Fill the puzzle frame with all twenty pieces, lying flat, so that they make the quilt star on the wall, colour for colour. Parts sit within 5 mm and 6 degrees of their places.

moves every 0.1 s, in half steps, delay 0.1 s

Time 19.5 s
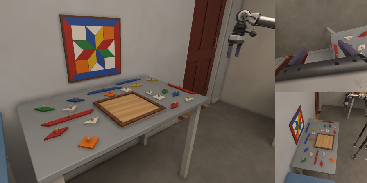C523 R647543504500600500423499436110e725504464

hold
B503502500
B510506500
B521513500
B532520500
B541526501
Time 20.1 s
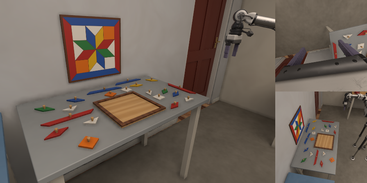C523 R641543506499600500423499436110e721504465

B548530501
B554534501
B557536500
B558537500
B557536500
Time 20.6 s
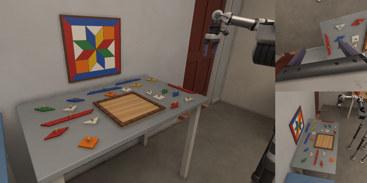C523 R611543516500600500423499436110e693504475

B555534501
B550531501
B543527501
B534522500
B524516500
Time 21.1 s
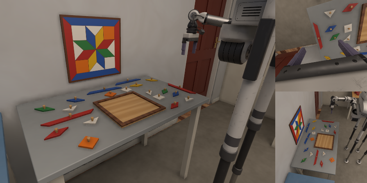C523 R582543525500600500423500436110e663504485

B514509500
hold
hold
hold
hold
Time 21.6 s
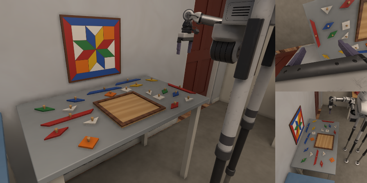C523 R577543527500600500423499436110e655504487

hold
hold
hold
R501512501500506500500
R501526504500512500500
R504548507500524500500
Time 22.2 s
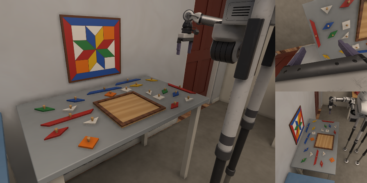C523 R576545527500600500422499438110e655504487

R505566511500536500460
R507582513500548500460
R507590516501554499460
R508596517501556499460
R508598517500558500460
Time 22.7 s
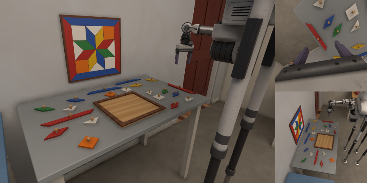C523 R578563530500600500404500471080e656510487

R509598516501558501460
R509594516503558500460
R509586516501558499467
R507578516500558500500
R507568516500558500500
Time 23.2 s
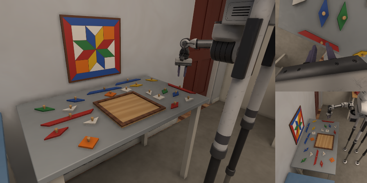C523 R580587535500600500402500522026e657521488

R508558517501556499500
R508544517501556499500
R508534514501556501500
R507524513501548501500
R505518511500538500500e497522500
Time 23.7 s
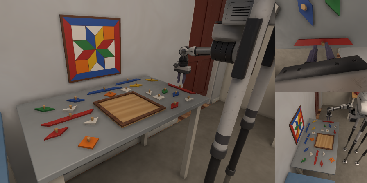C523 R582600539500600500425500566026e655528489

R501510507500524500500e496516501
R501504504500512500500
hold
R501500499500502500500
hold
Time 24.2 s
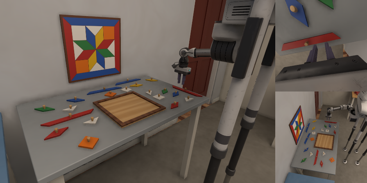C523 R582601540500600499436500577026e655531489

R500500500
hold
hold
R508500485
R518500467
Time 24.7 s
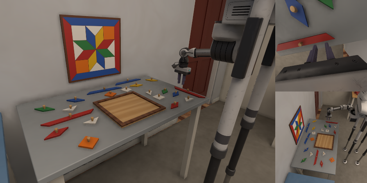C523 R582601540500600499436500577026e655531488

R533500442
R539498431501500499500
R533498442
R520500465
R508502485
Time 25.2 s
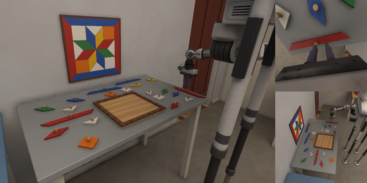C523 R590601526500600501436500577026e664530478

hold
hold
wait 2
R503500494
R505500490500500503500
R506502486
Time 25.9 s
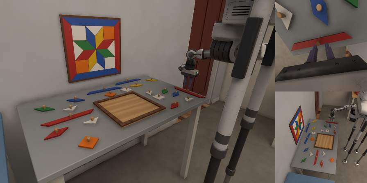C523 R590601525501600500436500577026e665529477

R505506487
R503512492
R502516496
R501522499
R500526500e499520499
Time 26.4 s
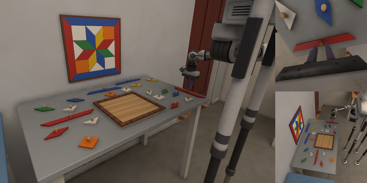C523 R591603522499600500436500577026e667530474

R499524501
R500516500
hold
R500502500
hold
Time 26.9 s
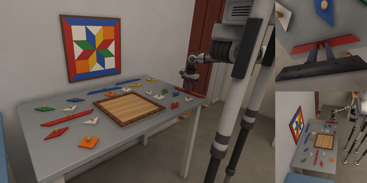C523 R592608522499600500436499577026e666534474

R500500500500500500474
hold
hold
hold
hold
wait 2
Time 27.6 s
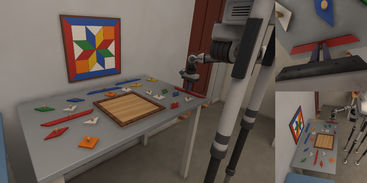C523 R591608522499600500436499577012e666534474

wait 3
R500490500
R497478497
R485462492
R468452483
R439448467
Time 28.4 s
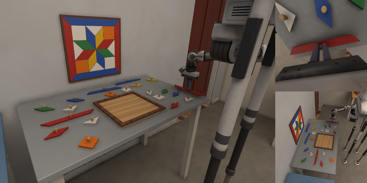C523 R590603521499600500436499577012e667531474

R411454452
R390468441e447504566
R380484437
R376496432
R375498431
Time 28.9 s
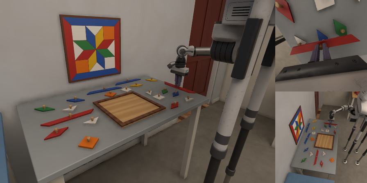C523 R565594508500600500436500577012e656530488

R376500430e387522578
R376500430e376522572
R376500432e365520564
R378500434e357520552
R380506434
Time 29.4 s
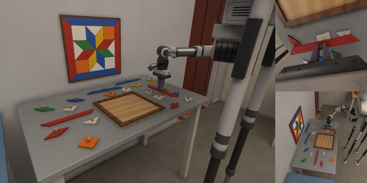C523 R534594490500600500436500577012e626534508

R387512436
R411522449501502501500
R437530465
R468532483
R488526493
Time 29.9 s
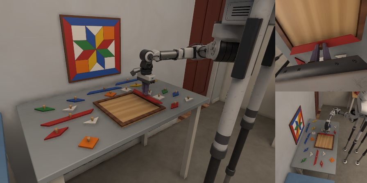C523 R511599477500600500437500578012e595538513

R499516499
R500508500
hold
hold
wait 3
R501500507499498501500
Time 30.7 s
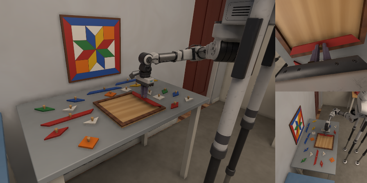C523 R511602476500600500437500578012e593540513

R500502514497498503500
R500504511
R498506504
R500508500
R500508500
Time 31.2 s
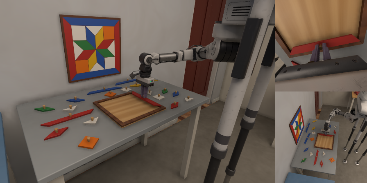C523 R511603478499600499436500577012e595541513

R501510501
R503510503
R503510503e503510497
R501508501e503510497
hold
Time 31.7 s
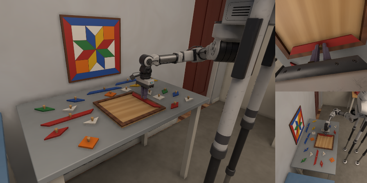C523 R511606479499600499436500577012e595542513

hold
hold
R501502501499500499514
hold
hold
hold
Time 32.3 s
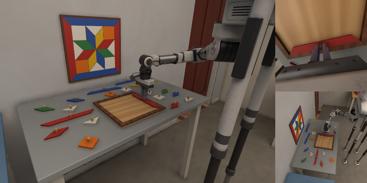C523 R511606479499600498436501577016e595543512

hold
hold
hold
R500486500
R500474500
R503464506
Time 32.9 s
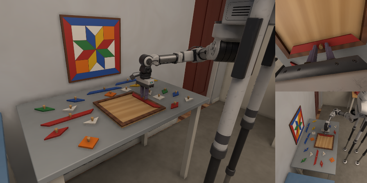C523 R511605479499600498436501577026e595542513

R505466517500502500500
R513476540500504500500
R522490564501506499500
R530498590501508499500e554494496
R536504606500510500500
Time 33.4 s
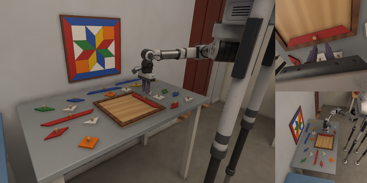C523 R514599488500600499439501579026e600538513

R536508606500510500500
R532512593500508500500
R522512567501506499500
R514510541
R506506519
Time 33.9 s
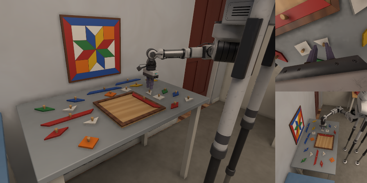C523 R521601511500600499444501583026e612537512

hold
hold
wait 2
R496510501501502501500
R493520501
R494528503
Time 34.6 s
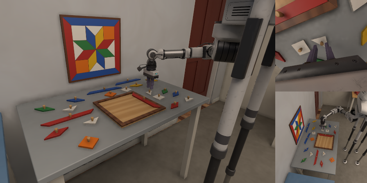C523 R522602512499600499445500583026e612537511

R499526501
R500520500
R500514500
R500508500
hold
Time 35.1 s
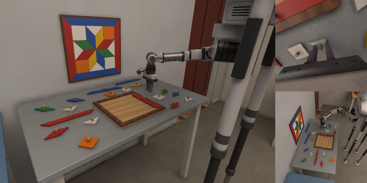C523 R521608513499600499445500584026e611540511

hold
R500500500500500500474
hold
hold
hold
hold
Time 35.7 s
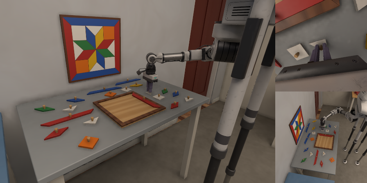C523 R521608513499600499445500584012e611540511

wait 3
R500488500
R499476499
R495462489500494500500e500488503
R488452473500484500500e491484505
R478450450500468500500
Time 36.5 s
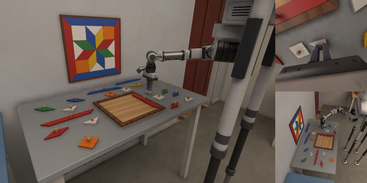C523 R521604512499600500444500583012e611538511

R466454425500454500500
R456470401500440500500
R450486385500430500500
R450502385499430499500e422504507
R455512397499436499500
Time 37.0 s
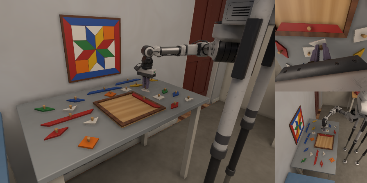C523 R512595492499600500414499552012e600533514

R467524421500450500500
R478530447499466501500
R488530473499484501500
R496526490500494500500
R499518499
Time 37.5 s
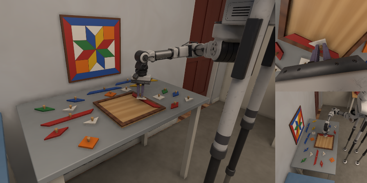C523 R505600474499600499401500515012e586536514

R500510500
hold
hold
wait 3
R501502499
R503506497
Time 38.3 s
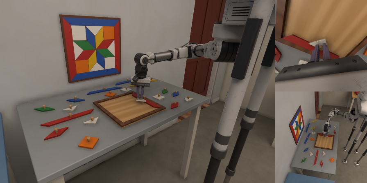C523 R505603473499600499401500515012e586537514

R503508497499500501500
R503510500
R503510503
R504512504
R504510504
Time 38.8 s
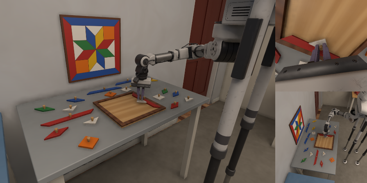C523 R505605473499600499401499515012e587538513

R501508501
hold
hold
hold
R501502501500500500514
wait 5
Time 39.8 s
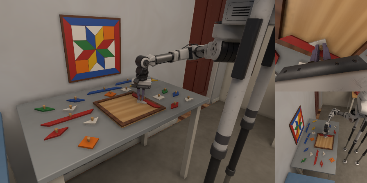C523 R506606474499600498401499515012e587539513

hold
hold
hold
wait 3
R500486500
R500474500
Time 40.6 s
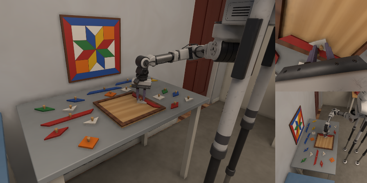C523 R506606474499600499401499515026e587539513

R497464508501498499500
R495464521501494499500
R487474551504488499500e503482503
R482488580510482499500e503480503
R472496608513474499500e500478503
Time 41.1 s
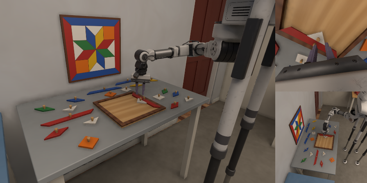C523 R504599481499600501400499509026e587534514

R468500629516468499500e497476503
R466500639517466501500e493480501
R466500639516466502500
R466498639516466502500
R464500640517466503500
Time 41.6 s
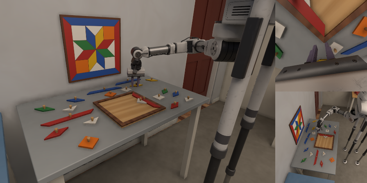C523 R495599514497599513402499481026e586529515

R463500639515464505500
R463500639515464505500
R466502639515466508500e480512497
R466504636515466508500e473518495
R469510628514468509500
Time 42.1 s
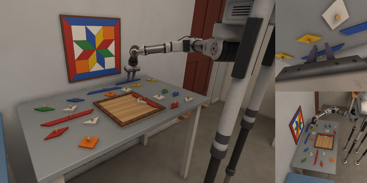C523 R486599549487596524412499453026e581527514

R468512612512472507500
R476514583508480506500
R484512550507486504500
R492508524
hold
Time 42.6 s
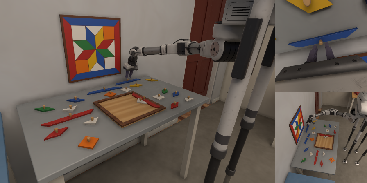C523 R480602571477593528423500436026e572532512

hold
hold
hold
R497510500499500501500
R494520500
R496526498
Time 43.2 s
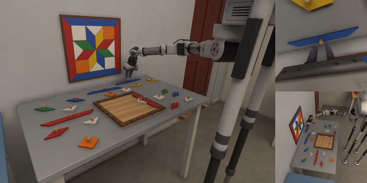C523 R480602572476593528423499436026e572533512

R497526497
R500522500
R500514500
R501506501
R500502500
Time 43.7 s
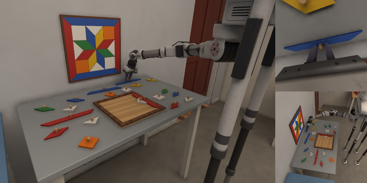C523 R479608572476593527423499436026e570536511

R500500500500500500474
hold
hold
hold
hold
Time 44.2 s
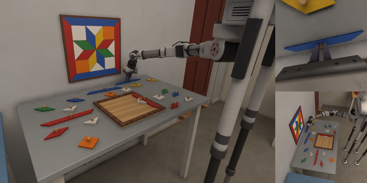C523 R479608572476593527423499436012e570536511

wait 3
R500490500
R500478497
R503462486
R507452466
R513448433
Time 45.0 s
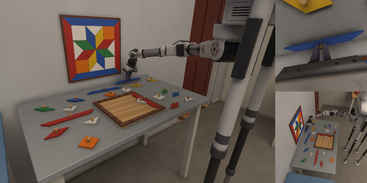C523 R479604570476593527423499436012e572534512

R519452403
R524466379e569474509
R526480366e558486506
R526492361
R526498361
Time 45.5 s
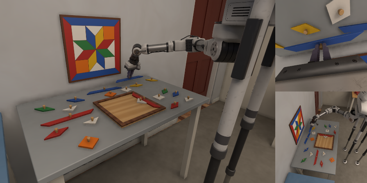C523 R485594545476593528423499436012e587526515

R527502359
R527502359
R524502359e503504500
R524500359500500500500e492512500
R526500358e480512499
